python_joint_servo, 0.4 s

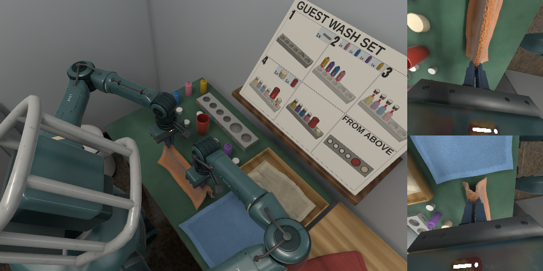R joints 104 15 -101 105 -79 79 -2, 378 7 119, 0 1 -100, -100 0 0, 4. L joints 91 56 -88 123 92 -92 -24, 379 207 118, 2 0 -100, -100 1 -2, 5. Torso joints 282. Base. Camera 112 -287 939, 38 44 -81, 79 -61 4
right.servo_j([1.817, 0.258, -1.764, 1.833, -1.375, 1.381, -0.041])
right.gripper.move(0.004)
left.servo_j([1.596, 0.979, -1.531, 2.146, 1.600, -1.605, -0.412])
left.gripper.move(0.005)
torso.move(0.282)
base.move(0.000, 0.000, 0.000)

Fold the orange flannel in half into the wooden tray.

right.servo_j([1.880, 0.328, -1.725, 1.869, -1.336, 1.434, -0.068])
right.gripper.move(0.000)
left.servo_j([1.687, 0.902, -1.520, 2.126, 1.665, -1.641, -0.352])
left.gripper.move(0.000)
torso.move(0.280)
